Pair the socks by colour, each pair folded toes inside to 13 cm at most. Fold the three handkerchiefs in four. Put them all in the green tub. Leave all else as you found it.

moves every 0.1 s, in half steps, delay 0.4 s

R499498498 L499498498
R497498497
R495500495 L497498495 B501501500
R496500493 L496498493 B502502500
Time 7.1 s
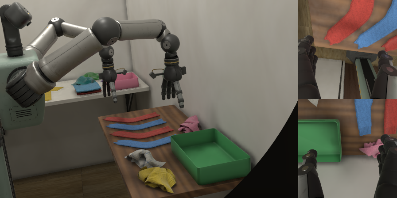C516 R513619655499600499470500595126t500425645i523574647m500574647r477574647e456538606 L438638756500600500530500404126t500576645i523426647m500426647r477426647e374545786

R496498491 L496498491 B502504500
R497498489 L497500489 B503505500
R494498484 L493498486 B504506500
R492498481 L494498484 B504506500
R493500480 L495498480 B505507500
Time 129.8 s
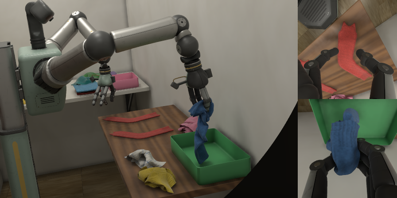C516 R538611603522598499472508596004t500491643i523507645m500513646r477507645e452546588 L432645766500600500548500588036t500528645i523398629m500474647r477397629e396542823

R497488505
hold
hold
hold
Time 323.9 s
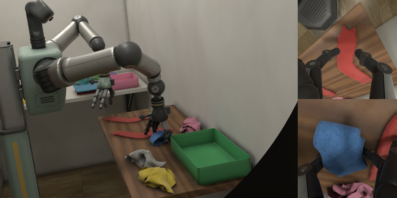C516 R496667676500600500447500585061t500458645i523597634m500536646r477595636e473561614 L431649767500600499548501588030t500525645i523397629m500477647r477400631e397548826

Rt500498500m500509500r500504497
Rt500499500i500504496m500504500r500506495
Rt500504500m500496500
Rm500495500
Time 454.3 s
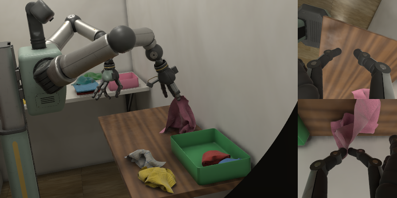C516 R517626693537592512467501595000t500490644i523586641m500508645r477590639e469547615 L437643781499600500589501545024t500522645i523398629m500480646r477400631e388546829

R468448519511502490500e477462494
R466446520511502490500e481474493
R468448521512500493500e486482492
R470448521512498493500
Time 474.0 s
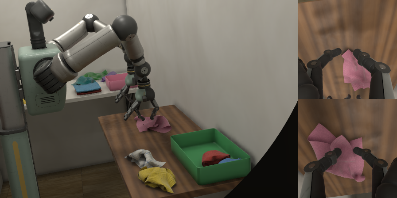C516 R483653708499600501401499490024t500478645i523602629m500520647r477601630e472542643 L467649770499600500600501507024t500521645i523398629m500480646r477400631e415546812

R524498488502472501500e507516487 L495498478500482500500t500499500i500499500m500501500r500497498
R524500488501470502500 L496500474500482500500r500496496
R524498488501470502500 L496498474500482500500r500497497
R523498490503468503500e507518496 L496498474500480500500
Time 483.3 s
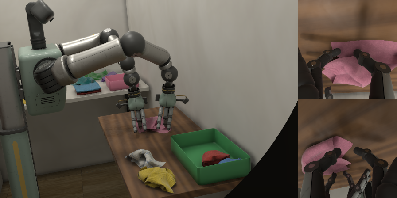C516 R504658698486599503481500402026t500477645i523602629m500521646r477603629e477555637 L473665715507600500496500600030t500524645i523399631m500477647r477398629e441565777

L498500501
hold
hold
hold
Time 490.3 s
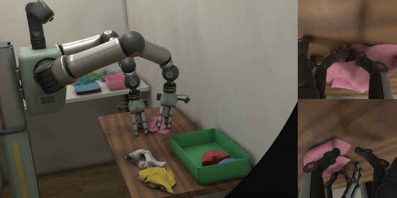C516 R505657697487599503478500402029t500476645i523603629m500523646r477603629e476555637 L473668715507600501496499600001t500513643i523421645m500495643r477423645e442567776

R481518518499472496500t500502500i500501500m500498500r500499500
R486518515499474496500t500502500i500499500m500498500r500501500
R493518511t500499501i500501499m500502501r500503498
R496518507501496498500t500501500m500498500r500501500
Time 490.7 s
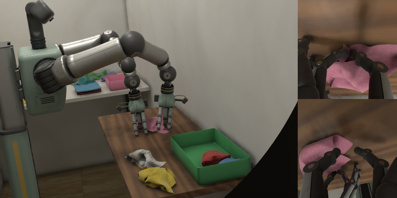C516 R502660700488599502492501400023t500478644i523602630m500519646r477602630e477555640 L473668715507600501496499600001t500513643i523421645m500495643r477423645e442567776

R497516505t500505499i500500499m500493498r500496504
R497512503500500500500t500500501i500503497m500501501r500499500
Ri500504496m500503501r500501499
R498500499t500498501i500504496r500503497
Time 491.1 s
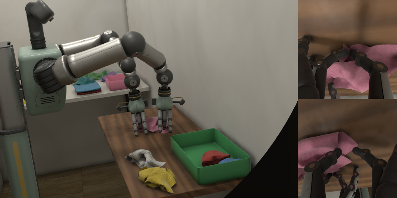C516 R500664702490599500504500400021t500479645i523600632m500518646r477603629e477557643 L473668715507600501496499600001t500513643i523421645m500495643r477423645e442567776

Rt500499500i500504496
hold
Ri500504496
R498502499r500504497
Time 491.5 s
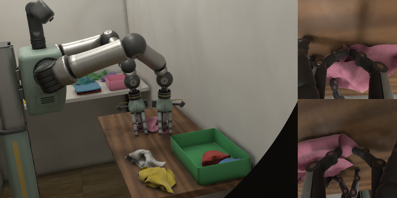C516 R500666703490599500504500400021t500480645i523599633m500518646r477600631e477558644 L473668715507600501496499600001t500513643i523421645m500495643r477423645e442567776

R498506499t500499500
R498506499r500502498
R498506501i500504496
R498506501
R496508499m500501500
Rt500498500
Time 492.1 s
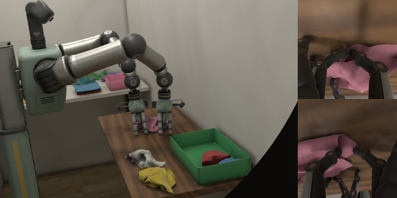C516 R500667702490599500504500400022t500479645i523598633m500519646r477603629e478559644 L473668715507600501496499600001t500513643i523421645m500495643r477423645e442567776

Ri500504496
Rm500502501
R498506499t500497501
Rm500503501
Rt500496501i500504496
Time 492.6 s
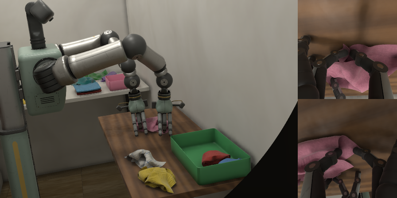C516 R500667703490600500504501400022t500479644i523598633m500519646r477603629e478559644 L473668715507600501496499600001t500513643i523421645m500495643r477423645e442567776

Rt500496502
hold
Rt500496502m500504502
Rt500495502i500504496
hold
Rt500495502
Rt500498501i500505495m500501501
Rt500499501i500504497
R496506499t500501500i500505495m500499500
Rt500502500i500504496m500496499r500499501
Rt500506498i500499500m500491497r500495504
Rt500508498i500494505m500488496r500494505
Rt500507498r500494505
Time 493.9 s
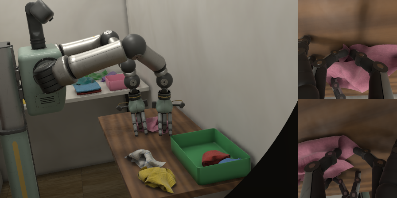C516 R500667703490600500504501400023t500479645i523599633m500519647r477603629e478559644 L473668715507600501496499600001t500513643i523421645m500495643r477423645e442567776

Rt500505499i500494505m500494499r500494505
R499506498t500502500i500493505m500500501r500494505
Rt500503500i500493504m500498500r500493505
Rt500496502i500510492m500506503r500508493
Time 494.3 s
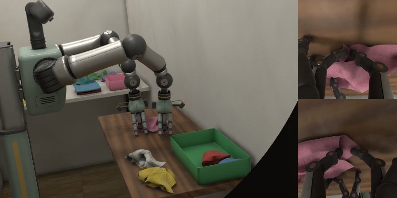C516 R500667703490599500504501400008t500484643i523597633m500510644r477598633e478559644 L473668716507600501496500600001t500513642i523421645m500495643r477423645e442567776

R497506497t500496502i500512491m500504502
R497508497t500499501i500508494m500498500r500507494
Rt500503499i500495504m500492497r500495504
Rr500494505
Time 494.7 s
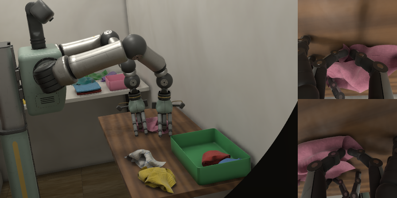C516 R500668703490599500504501400002t500488642i523590639m500507644r477591638e478559644 L473668716507600501496500600001t500513643i523421645m500495643r477423645e442567776

R497506497t500503500i500494505r500494505
Ri500493505m500497499r500493505
R497506497i500493505r500493504
R498500499500500500500t500502500i500494504r500493504 L498498499500500500500
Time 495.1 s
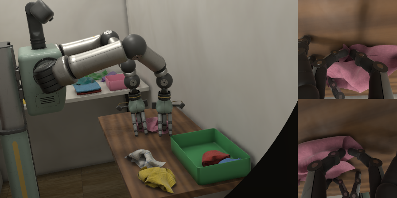C516 R500668703490600500504501400000t500488642i523598633m500505643r477597634e478559644 L473668715507600501496500600001t500513643i523421645m500495643r477423645e442567776

Ri500495503m500496499r500493504
R498500499t500503500r500493504 Lt500497500m500503500
Ri500497502r500493504 Lm500503499
Ri500497502m500495498 L498500501t500497499m500504499
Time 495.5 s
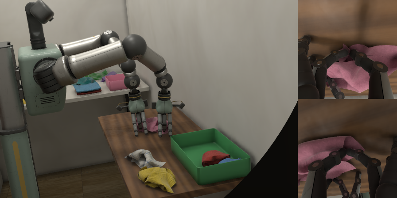C516 R500668703490600500504501400000t500489642i523590639m500504643r477589640e478559644 L473668716507600501496500600001t500513643i523421645m500495643r477423645e442567776

R498500499t500497502i500517487m500505503r500521486 Lt500496499
R498496499i500517487m500504502
R498494499t500499501m500501501r500517488
R498490499m500501500 Lt500496499m500505498
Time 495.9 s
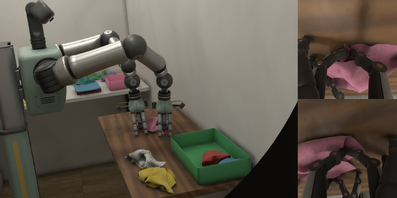C516 R500667703490600501504501400000t500490643i523586642m500504644r477581644e478559644 L473668715507600501496499600000t500512643i523422645m500495644r477423645e442567776

R498488501t500499500m500503500r500502498
R498488501t500498501i500501499m500505501
R498488499m500505501r500501499
R498488499500498500500t500497501m500505501
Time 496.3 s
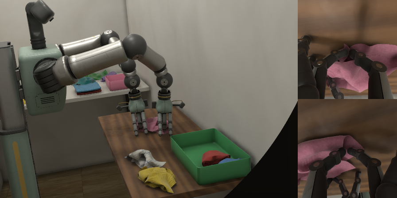C516 R500667703490599500504501400001t500488644i523601630m500507646r477601630e478558643 L473668715507600501496499600000t500512643i523422645m500494644r477423645e442567776

R498490499500494500500t500498500m500503500r500503497
R498492499501484498500t500496500m500503500
R498490499501472498500t500498500m500501500
R499490498501468498500t500496500m500503500e499498504
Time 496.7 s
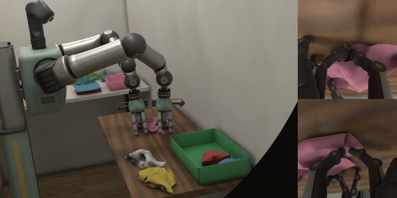C516 R500664703490600500504501400007t500487645i523602629m500512646r477601631e477557643 L473668715507600501496499600000t500512643i523422645m500494644r477423645e442567776

R501490496502466499500t500498500m500502500e502506499
R500490494502466499500t500497500m500504500e501502498
R502490494501466498500t500499500m500502500
R500490494501464498500t500496500m500503500 Lt500496499
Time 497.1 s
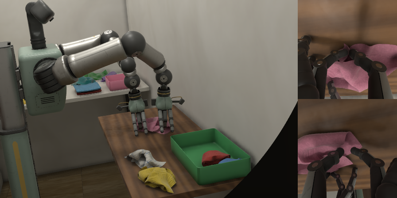C516 R500663703491600499519501402013t500484645i523602629m500514647r477600631e477555643 L473668715507600501496499600000t500512643i523422645m500494644r477423645e442567776

R499492496502464499500t500498500m500501500
R499494496502464499500t500496500m500504500e501500498
R499496496501466498500t500499500m500501500e504510499 Lm500506498
R499498498501470498500t500497500m500503500
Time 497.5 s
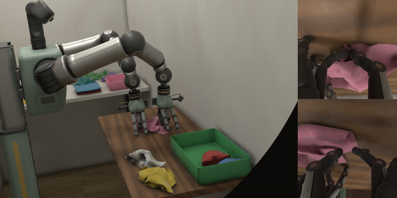C516 R501661701492600498543502410019t500481645i523602629m500518647r477600631e476554643 L473668715507600501496499600000t500512643i523422645m500494644r477423645e442567776

R498498499501472498500
R498498501501474498500
R498498501502476499500
R498498501502476499500
